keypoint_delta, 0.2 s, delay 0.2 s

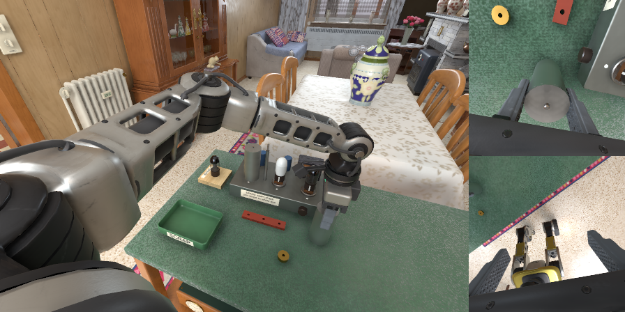R 348 43 28, 0 100 0, 70 0 -71, 110. L 224 430 363, 1 100 0, 35 0 94, 50. Base. Head 45 35. Camera 1300, 0 57 82, 100 0 0

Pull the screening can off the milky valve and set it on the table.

R500500500 L501501500505500519491500481 B500500500
